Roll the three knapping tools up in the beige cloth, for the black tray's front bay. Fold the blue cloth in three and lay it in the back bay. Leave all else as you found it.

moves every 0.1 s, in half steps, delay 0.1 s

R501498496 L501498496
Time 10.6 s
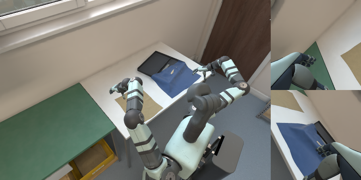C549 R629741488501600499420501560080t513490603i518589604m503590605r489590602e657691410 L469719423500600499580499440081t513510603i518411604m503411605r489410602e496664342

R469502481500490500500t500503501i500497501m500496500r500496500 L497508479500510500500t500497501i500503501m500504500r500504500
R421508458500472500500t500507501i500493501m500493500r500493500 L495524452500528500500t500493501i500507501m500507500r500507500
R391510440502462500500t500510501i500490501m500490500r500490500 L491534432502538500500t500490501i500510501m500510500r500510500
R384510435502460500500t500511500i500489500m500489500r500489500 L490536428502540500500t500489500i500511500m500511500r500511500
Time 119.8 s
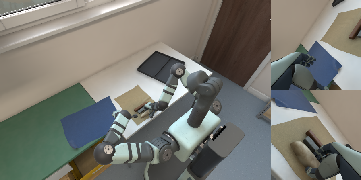C549 R523775425500600500438500578026t513525603i518564605m503564605r489562602e563672430 L471750392500600500551500414081t513511603i518411604m503410606r489410602e466678310

Rr500497500
Rt501517495i499488498m500493499
Rt501517494i499488497r500496499
hold
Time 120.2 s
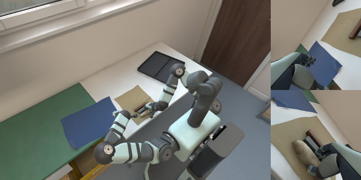C549 R523775425500600500438500578024t513526603i517563605m503563605r489561602e563672430 L471750392500600500551500414081t513511603i518411604m503410606r489410602e466678310

Rt501518493i500487497
Ri500488498
hold
hold
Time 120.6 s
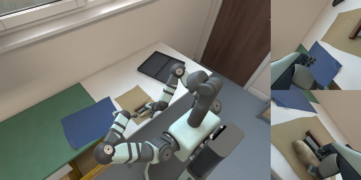C549 R523775425500600500437500578023t514526603i517563605m503562605r490560602e563672430 L471750392500600500551500414081t513511603i518411604m503410606r489410602e466678310

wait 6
R499496504
R495488509
R498474506
R500462503
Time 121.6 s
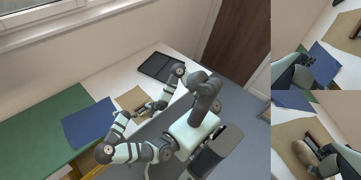C549 R522773426500600500438500578023t514527603i517563605m503562605r490560602e565670430 L470750392500600500551500414081t513511603i518411604m503410606r489410602e466678310

R490454512e531480512
R475456528500498500500
R457472550500496500500
R443492565500496500500
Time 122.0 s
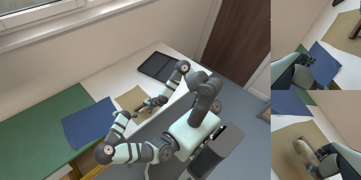C549 R518765431500600500437500577023t514527603i517563605m503562605r490560602e571667434 L471750392500600500551500414081t513511603i518411604m503410606r489410602e466678310

R439502569500496500500
R444510563502494501500
R466526539t500518493m501493498r500498500
R489542514
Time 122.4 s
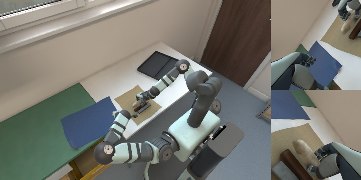C549 R505767445500600500434500575023t514527603i517563605m503562605r490560602e570673439 L470750392500600500551500414081t513511603i518411604m503410606r489410602e466678310

R501540498
R507528495
R505514497
hold
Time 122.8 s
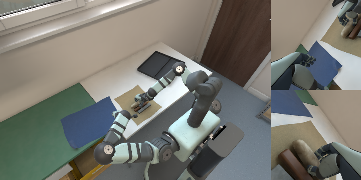C549 R505775445500600500434500575023t513527603i517563605m504562605r489560602e567678439 L470750392500600500551500414081t513511603i518411604m503410606r489410602e466678310

hold
hold
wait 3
Rt500514495i500490498m500495498 Lt500494501i500506501m500501499r500502500
R503496500t500506499i500496500m500498500r500499500 L503496500t500490501i500509501m500505499r500506500
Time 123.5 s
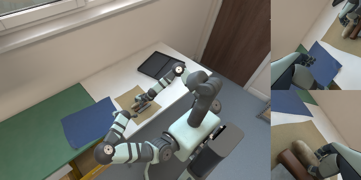C549 R505775445500600500434500575023t513527603i517563605m504562605r489560602e567678439 L471750392500600500551500414081t513511603i518411604m503410606r489410602e466678310

Rt500499500i500501500m500501500r500501500 Lt500488501i500512501m500508500r500509500
R503492500 L504496501500502500500t500488500i500511500m500510500r500511500
R503470500i500501500m500501500r500501500 L519500505500518500500t500489500i500511500m500511500r500511500
R504450498500498500500t500499500i500501500m500502500r500502500e523474500 L534506512500534500500t500489500i500511500m500511500r500511500
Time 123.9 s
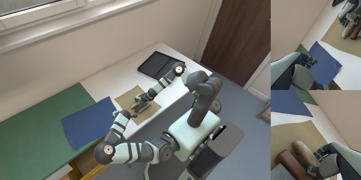C549 R505773445500600500434500575026t513525604i517564605m504563605r489561602e568676439 L471750393500600500548500413062t513497604i517425605m503419605r489421602e466679310

R512444497500490500500t500495500i500503500m500503500r500503500e537470509 L540506514500540500500t500488500i500511500m500511500r500511500
R524446499500482500500t500488501i500506500m500506500r500506500 L540504514500540500500t500493500i500505500m500512500r500511500
R540456498500466500500i500504500m500504500 L540504514500540500500t500495500i500505500m500510500r500505500
R551466494500452500500t499491501i500502500m500502500r500503500 L540504514500540500500t500497500i500503500m500505500r500505500
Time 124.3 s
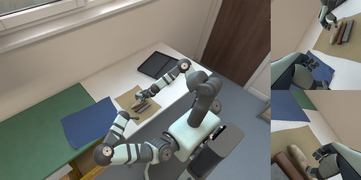C549 R508762445500600500426500567036t513519604i518568606m504567605r489565602e580668442 L479751396500600500520500402039t513486604i517435605m503433605r489434602e465681310

R555470495500446500500i500499500m500499500 L540504517500540500500t500501500i500501500m500499500r500503500
R558472495501446498500i500498500m500498500 L542504515500540500500t500491499i500505500m500502500e492510517
R556478494501446498500i500498500 L540504514500540500500t499500500i500501500m500501500r500501500
R556484491498444499500 L538504513500542500500t500495500i500503500r500501500
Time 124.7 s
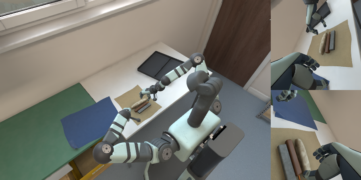C549 R520756443500600501406500533042t512512605i517568606m504567605r489567602e602667450 L488752399500600500489500401032t513482604i517439605m503436605r489437602e464682313

R556490488498444499500 L537504514500542500500t500502500i500499500m500501500
R554496487501446498500 L539504516500540500500i500499500
R554502484501446498500e560528517 L540504514500540500500t500502500
R554502484500444500500 L538504513501540498500
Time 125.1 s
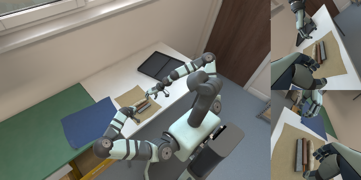C549 R532754441500600500400500491042t512512605i517567606m504567605r489567602e618672455 L496753403500600500459499409031t513482604i517439605m503438605r489438602e463681321

R554504484500444500500 L538504513501540498500
R551504484501450498500 L537504512500538500500
R532500489501470498500 L523502506500522500500
R511498496500490500500
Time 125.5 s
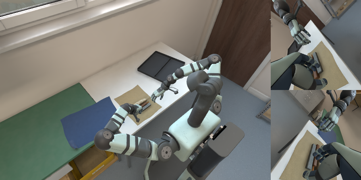C549 R543755437500600500411500454042t512512605i517567606m504567605r489567602e627675455 L504755406500600500434500425032t512483604i517439605m503438605r489438602e463680328

hold
L500500497500500500500
hold
hold
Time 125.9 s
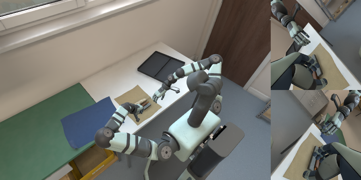C549 R543754437500600500412500453042t512512605i517567606m504567605r489567602e627675455 L504755406500600500434500425032t512483604i517439605m503438605r489438602e463680328

R504534498500498500500t500504500i500496500m500497500r500497500 L504532495
R505568497i500498500m500499500r500495500 L505564491
R506576499t501516497i500491499m500496499 L503572490500498500500
R504570501t500502500i500498500m500498500r500498500 L505566491e486540517
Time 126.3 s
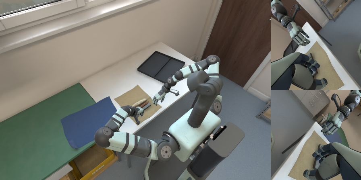C549 R544766437500600500412500452034t513517605i517564605m504565605r489563602e623680459 L504766405500600500434500425032t512483604i517439605m503438605r489438602e462685331

R504556498t501507499i500495500m500497500r500499500 L505556494
R502542497t500495501i500501500 L502542497
R501530498 L500530497
R501522498 L501522498
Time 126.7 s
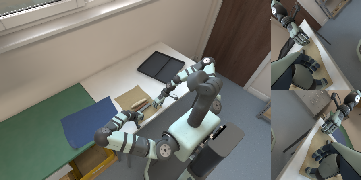C549 R544777437500600500412500452029t513519604i517561605m504562605r489562602e620685461 L505776404500600500434500425032t512483604i517439605m503438605r489438602e460691334

R501510498 L501510498
hold
Li500499500
Rt500498500
Rt500501500i500499500m500499500r500498500 Lt501499500i500501500m500501500r500501500
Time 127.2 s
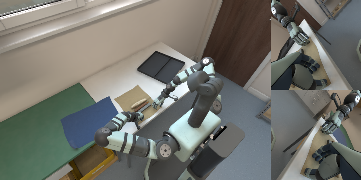C549 R544777437500600501412500452031t513518604i517561605m504562605r489562602e619686462 L505776404500600500434500425032t512483604i517439605m503438605r489438602e460691334

R500508500t500504500i500496500m500496500r500495500 L502506501t501496500i500504500m500504500r500505500
R497506498 L503504502
R497504498i500496500m500496500r500495500 L503504502m500504500r500505500
R498506496t500504500i500496500m500496500r500495500 L503504502t500496500i500504500m500504500r500505500
R498506496t500504500i500496500m500496500r500495500 Lm500504500
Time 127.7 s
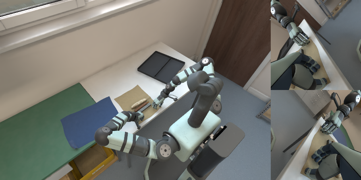C549 R543777437500600500412500452025t513520604i517557605m504558605r489557602e618685462 L506776405500600500434500425026t512481604i517443605m503443605r489443602e460691336

R498506496t500504500i500496500m500496500r500495500 L503504502t500496500i500503500m500504500r500505500
R498506496t500505500i500496500m500496500r500495500 Lt500496500i500503500m500504500r500505500
R498506496i500496500m500496500r500495500 L503504502t501496500i500503500m500504500
Rt501505500i500496500m500495500r500495500 Lt501496500i500503500m500504500r500505500
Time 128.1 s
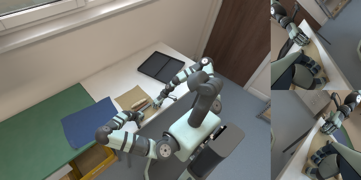C549 R542777436500600501412500452018t512522605i517553605m504553605r489551602e617685462 L506776405500600500434500425019t512478604i517447605m503447605r489449602e460691337

R500506497t501505500i500496500m500495500r500495500 L502506501t501496500i500503500m500505500r500505500
R498506496t501505500i500495500m500495500r500495500 L503506502t500496500i500503500m500505500r500505500
Rt501506500i500495500m500495500r500495500 Lt500495500i500503500m500505500r500505500
Rt501506500i500495500m500495500r500495500 Lt500495500i500503500m500505500r500505500
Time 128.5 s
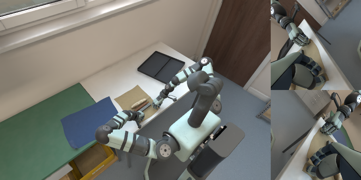C549 R541777435500600500412500452009t512526605i517548605m504547605r489545602e616685462 L507776406500600500434500425011t512475604i517451605m503452605r489454602e460690338

Rt500506500i500494500m500495500r500495500 Lt500495500i500503500m500505500r500505500
Rt500506500i500493499m500495500r500496500 Lt500495500i500504500m500505500r500505500
Rt500506500i500492498m500495500 L500506497t501495500m500506500
Rt500507500m500495500 Lt501495500i500504500m500500499
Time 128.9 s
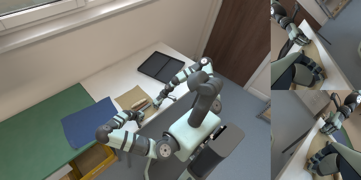C549 R541776435499600500412499452000t512531605i518544606m504543606r489539602e616685462 L507776407500600501434501425002t512470604i517454605m503456606r489460602e460691338

Rt501507498m500497498 Lt501494500i500504500m500500499
Rt502515495i499491497m500494497 Lt501493500i500505500
Rt502521492i498487495m500492496 Lt501499500i500506499
Rt503522491i498486494 Lt501497499
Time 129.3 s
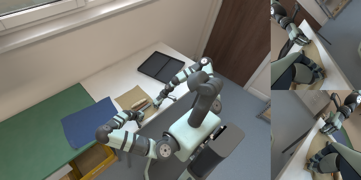C549 R541776435499600500412499452000t512532606i518543606m503541606r489539602e616685462 L507776407500600501434501425000t512468606i518455606m503455606r489461602e460690338

Lt501489497i499507498m501504499
Lt502482494i499510496m501506498
R503506500 Lt502477491i499512495m501507497
R503504500 L500504497
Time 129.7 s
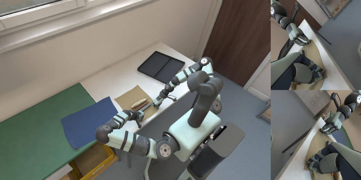C549 R541776435499600500412499452000t512532605i519542606m502540606r489539602e616685462 L507776407500600501434500425000t512468606i518457606m504456606r489461602e460690338

R503502500 L498502496
R504500498 L499500494t503478491i497511495
R504496498 L500498497t503478492m500507497
R502492501 L498492499
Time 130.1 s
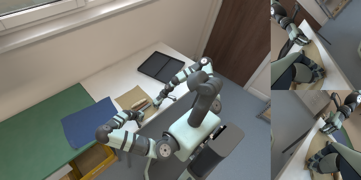C549 R541776435499600500412500452000t513533605i519542606m502540606r489539602e616685461 L507776406500600500434500425000t511466605i518457606m504456606r489461602e460690337

R499486504 L496486502
R495480506 L495480506
R493478509 L493478509
R491476511e500494497 L491476511
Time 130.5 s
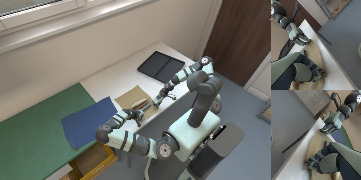C549 R540773437500600500412500452000t513533605i519542606m502539606r489539602e617683461 L506773408500600500434500425000t510464605i517456606m503455606r489461602e461688337

R491476511e500494497 L491476511
R495484506e498496499 L494486508
R499494502
hold
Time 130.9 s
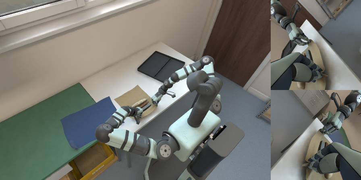C549 R539769439500600500412500452000t513533605i519542606m502539606r489539602e617682460 L504769410500600500434500425000t510464605i517456606m503455606r489461602e461686337

hold
R495482506 L494480508
R489464514 L485464519
R485460519 L480460525
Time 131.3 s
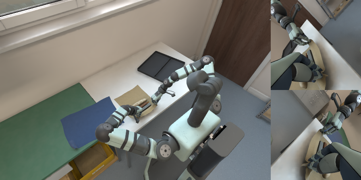C549 R537766441499600500412500452000t513533605i519542606m502539606r489539602e618680459 L502765412500600500434500425000t510464605i517456606m503455606r489461602e462684337

R483466522 L479466527
R479474527 L478474528
R476482530 L475482528
R473490530 L473490530
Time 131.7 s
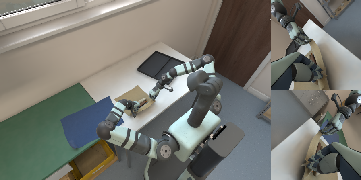C549 R532760447500600500412500452000t513533605i519542606m502539606r489539602e615678458 L497759418500600500434500425000t510464605i517456606m503455606r489462602e464682339

R473498530 L474498533e502510527
R475506531m502494497 L475506531
R476512530 L476512530
R480520525 L480520525
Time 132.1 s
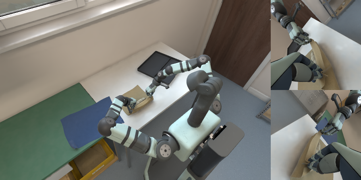C549 R526761454500600500412500452000t513533605i519542606m502539606r489539602e609679459 L491761426500600500434500425000t510464605i517456606m503455606r489462602e464684345

R484524520 L484524520
R486526517 L486528517
R490526512 L490526512
R495516506 L495516506
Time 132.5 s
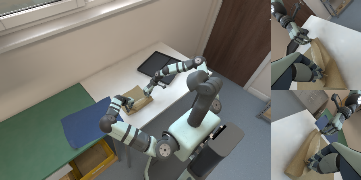C549 R523767458500600500412500452000t513533605i519542606m503539606r489539602e604683460 L488766430500600500434500425000t510464605i517456606m503455606r489462602e464687350

hold
hold
hold
R501500498
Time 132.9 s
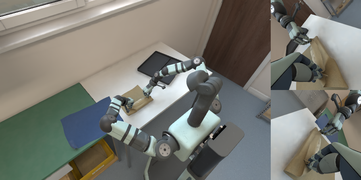C549 R523768458500600500412500452000t513533605i519542606m503539606r489539602e604683460 L487767430500600500434500425000t510464605i517456606m503455606r489462602e464688350

hold
L500498500
R500500497 L500498500
hold
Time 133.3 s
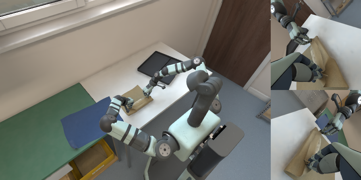C549 R523768458500600500412500452000t513533605i519542606m503539606r489539602e603684460 L487767430500600500434500424000t510464605i517456606m503455606r489462602e464688350

hold
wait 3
R503498500 L498498496t505481492
R506498502t501513495i498494497m501501498r499505501 L497498495t504489496i501506498m500502498r499495501
R506498502t500497499i499510501m500513500r499514501 L497498495t503506499i501493500m500491499r499488501
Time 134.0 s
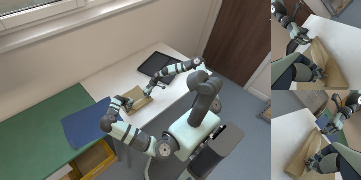C549 R523768459500600500412500452000t513533605i519542606m503540606r489539603e604684460 L487767430500600500434500425000t510465605i517456606m503455606r489461602e464687350

R507498501t500486499i499516500m500523501r500521500 L498496493t503517499i501485500m500483500r499481501
R507496501t500482500i499517500m500518500r501518499 L498496493t503520499i500483499m501485499r500483500
R506496502i499514499m501513499 L499498494t501516500i500486499m500489500r501490499
R506498502t500493500i499507499m501504499r501506499 L498498496t500507500i500494499m500496499r501493499
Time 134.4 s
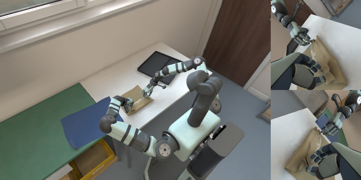C549 R524767459500600500412500452028t513519605i518560606m503560606r489560602e605683461 L486767429500600500434500424029t513481604i518440605m503439605r489442603e464687349

R506496502 L497496495m500499500
R507488501r500501500 L496488492
R509478502 L496478492
R510462503i500499500e514490496 L496462492
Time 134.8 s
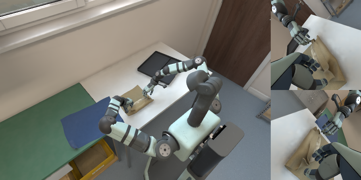C549 R525765460500600500412500452032t513517604i518562605m504562605r490562602e606682460 L485764428500600500434500425033t513483604i518438605m503438605r489438602e464686347

R510456503 L496454492
R507470501 L498468493
hold
R498498499
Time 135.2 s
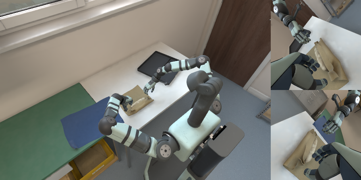C549 R527759460500600500412500452032t513517604i518561605m504562605r490562602e609680459 L484758427500600500434500424033t513483604i518438605m503438605r489438602e465683345

hold
R501498498
hold
R504498498
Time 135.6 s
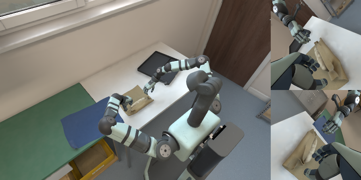C549 R527759460500600500412500452032t513517604i518561605m504562605r490562602e609680459 L484758427500600500434500424033t513483604i518438605m503438605r489438602e465683345

R504496498 L502498497
hold
hold
hold
R504506470492492494500 L529506490494508495500
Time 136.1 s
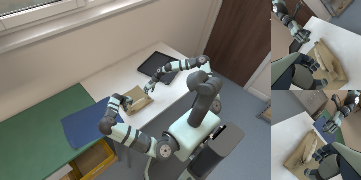C549 R527759460500600500412500452032t513517604i518561605m504562605r490562602e610679459 L484758427500600500434500425033t513483604i518438605m503438605r489438602e465683345

R507512439486484489500 L559512481487516487500
R508514429482482488500 L567516477484518485500
R508516432482482488500 L564516477484516485500
R505522445485484490500 L552522483487514487500
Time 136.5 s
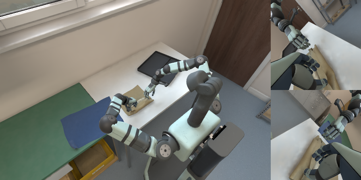C549 R528761448508599490418501442032t513517604i518561605m504562605r490562602e605680459 L496761423508599490427500432033t513483604i518438605m503438605r489438602e466684349

R502528463489490494500 L537528489492510491500e498526524
R497530485495496496500 L517532498495506496500
R494528501498498499500 L499528507
R490516512 L490516512
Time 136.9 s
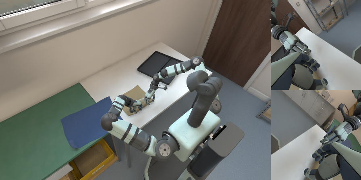C549 R528767442513598484422500437032t513517604i518561605m504562605r490562602e600684460 L502767421513598484422500437033t513483604i518438605m503438605r489438602e466688354

R486504517 L486504517
R484498520 L484496520
R481496523 L481496523
R480494525 L480496525
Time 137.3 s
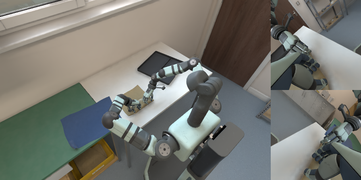C549 R525769446513598484422500437032t513517604i518561605m504562605r490562602e596686460 L499768426513598484422500437033t513483604i518438605m503438605r489438602e467689358

R480494525 L478496524
R479496527 L479496527
R478498528 L476496530
R475496531502502501500 L473496530502500501500
